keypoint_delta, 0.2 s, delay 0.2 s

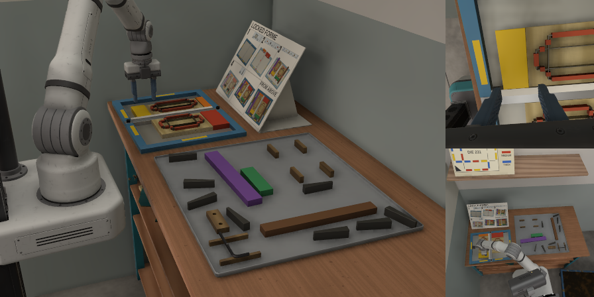R -266 612 1681, 0 100 -1, 93 0 37, 51. Base. Camera 692, 0 43 90, 100 1 0

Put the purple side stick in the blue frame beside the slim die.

R559491413499499499499499500
